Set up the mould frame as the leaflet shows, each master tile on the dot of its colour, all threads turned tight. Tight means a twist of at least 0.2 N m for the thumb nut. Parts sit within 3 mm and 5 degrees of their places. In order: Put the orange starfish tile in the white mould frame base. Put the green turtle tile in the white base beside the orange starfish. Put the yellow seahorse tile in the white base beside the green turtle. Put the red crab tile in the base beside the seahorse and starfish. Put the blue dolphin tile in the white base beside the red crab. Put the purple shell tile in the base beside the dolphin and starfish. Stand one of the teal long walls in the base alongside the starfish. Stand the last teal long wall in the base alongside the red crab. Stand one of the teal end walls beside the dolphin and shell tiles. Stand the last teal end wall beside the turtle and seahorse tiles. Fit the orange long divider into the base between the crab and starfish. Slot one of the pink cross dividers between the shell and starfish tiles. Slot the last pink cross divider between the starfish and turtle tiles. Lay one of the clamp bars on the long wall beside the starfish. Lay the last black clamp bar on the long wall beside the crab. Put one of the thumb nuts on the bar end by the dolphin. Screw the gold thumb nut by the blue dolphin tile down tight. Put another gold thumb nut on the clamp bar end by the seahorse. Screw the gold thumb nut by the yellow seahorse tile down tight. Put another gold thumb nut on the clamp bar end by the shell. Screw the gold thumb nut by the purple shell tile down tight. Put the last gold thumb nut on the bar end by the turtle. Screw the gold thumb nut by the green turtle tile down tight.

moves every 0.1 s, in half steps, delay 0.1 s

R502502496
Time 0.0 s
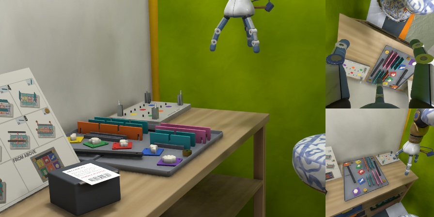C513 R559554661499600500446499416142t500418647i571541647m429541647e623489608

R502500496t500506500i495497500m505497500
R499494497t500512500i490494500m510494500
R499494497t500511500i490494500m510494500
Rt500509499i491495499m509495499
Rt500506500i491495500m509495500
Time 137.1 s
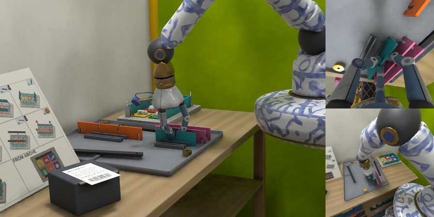C513 R504612632508598515545483588014t500496644i517512647m483512647e553494611

R498500499i497489497m503489497
R498486499
R497466501
R497438503500498500500
R495416506500492500500
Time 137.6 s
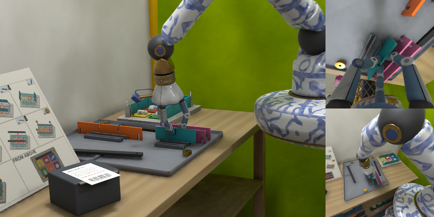C513 R504608633508598515545483588014t500496645i517511647m483511647e555491612

R490418522500472500500
R485434542500448500500
R481458555500422500500
R481476561500406500500
R480490563500396500500
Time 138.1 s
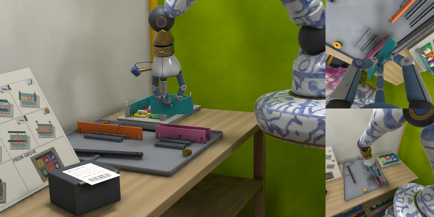C513 R502590640502599516512483598014t500495645i517511647m483511647e564481620

R479498565500392500500
R478502567500392500500
R478502567499390502500
R478504567499390502500
R478502567500392500500
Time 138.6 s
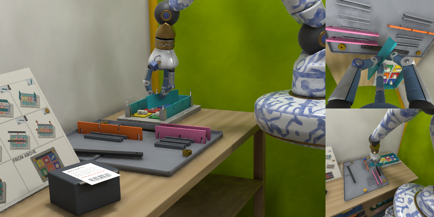C513 R497589657487599511427483567014t500495645i517511647m483511647e565477637

R477502569500392500500
R478502567497392501500
R477502569497392501500
R477502569499392502500
R476504571499392502500
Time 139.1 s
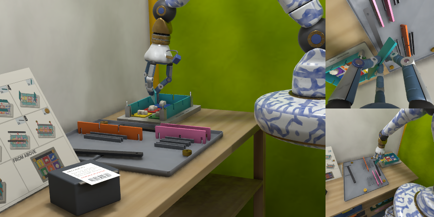C513 R492588674484599496404483478014t500495645i517511647m483511647e564480659

R476506571499398502500
R476512575499418502500
R477520573500440500500
R482526553502466501500
R487530527
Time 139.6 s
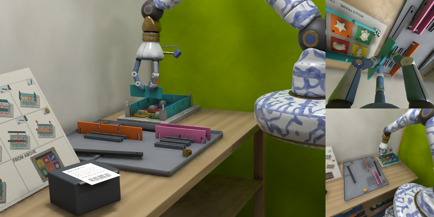C513 R487590693492598484449482416014t500495645i517511647m483511647e559493679

R494522508
R495516502
hold
hold
hold
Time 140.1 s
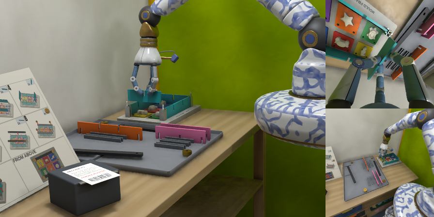C513 R485595697492598485454483413014t500495645i517511647m483511647e557497681

hold
hold
R500512496506500505500
R501520494510502511500
R501522494508502510500
R499520497
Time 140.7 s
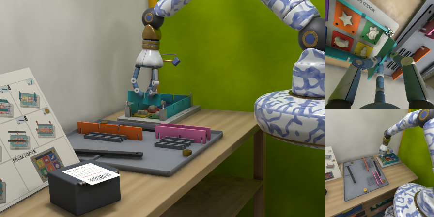C513 R486597696487599489454484413014t500495645i517511647m483511647e558494680

R498522499504500502500
R498522499
R499518497501500503500
R498516499
R496510498
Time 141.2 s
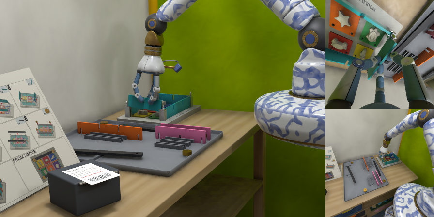C513 R486601696484598491454485413014t500495645i517511647m483511647e558494680

hold
hold
hold
hold
R498504499499500497500
R497506501498500495500
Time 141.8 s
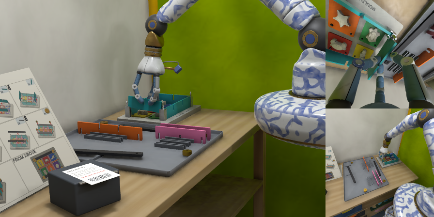C513 R486602696484598491454485413014t500495645i517511647m483511647e558495680

R495508502497500492500
R495510502496500489500
R495512502495500491500
R496516500
R496520500
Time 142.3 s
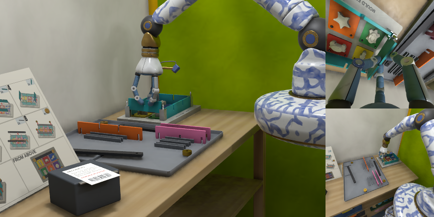C513 R486603696491599488453485413014t500495645i517511647m483511647e555499681

R496524498
R496526498
R496524500
R498518499
R498514499
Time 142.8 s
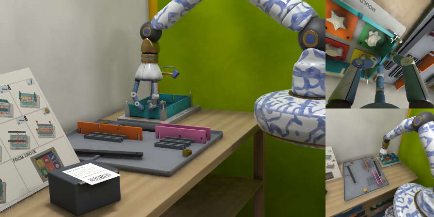C513 R485608696491599488453485413014t500495645i517511647m483511647e554501682

hold
hold
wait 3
Rt500505497i500499500m500499500
Rt500501500i499500500m501500500
Rt500499500i501500500m499500500
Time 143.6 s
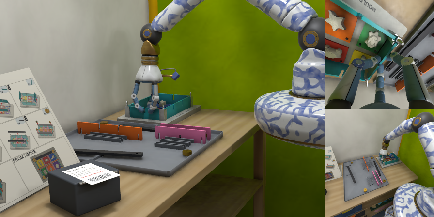C513 R486609696491599488453485413014t500495645i517511647m483511647e553502683

Rt500498500i502500500m498500500
Rt500497500i503500500m497500500
Rt500497500i503501500m497501500
Rt500487500i506502499m494502499
Rt500487501i504501500
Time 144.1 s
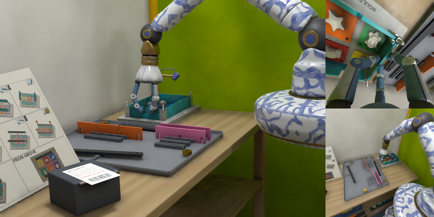C513 R485610696491599488453485413020t500492645i519513647m481513647e553502683

Ri502499500m498500500
Ri498498500m501498500
Ri496498499m503498500
Rt500499500m504498500
hold
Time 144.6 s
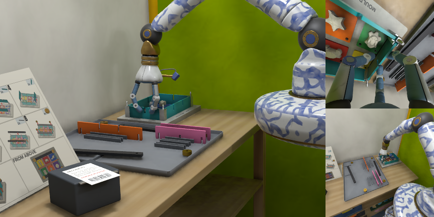C513 R485610696491599488453485413031t500479646i521512647m478513646e553502683

Ri499499500
hold
Rm500499500
R496496500
R497480501
R495460496i500499500
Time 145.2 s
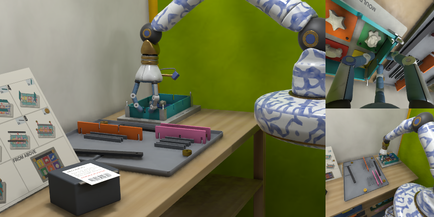C513 R485609696491599488453485413028t500478646i519512647m481512647e553502682

R493446492
R477448474
R455460449
R436476424498498499500
R425490408496498498500
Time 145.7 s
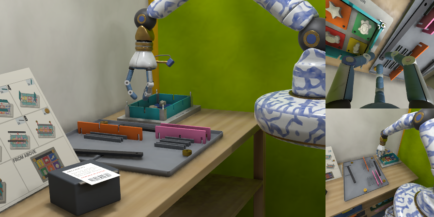C513 R479596689491599488453485413028t500478646i519511647m481511647e554497678

R419500403496498498500
R418506401496498498500
R424510408
R437518422
R453524445
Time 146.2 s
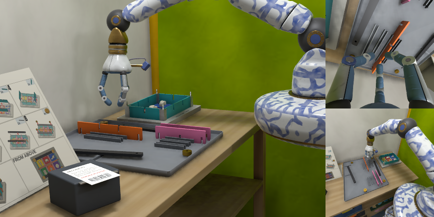C513 R460596664493599485454483413028t500478646i519511647m481511647e541508666

R470528469
R484524486497500501500
R493518497
R496512500
hold
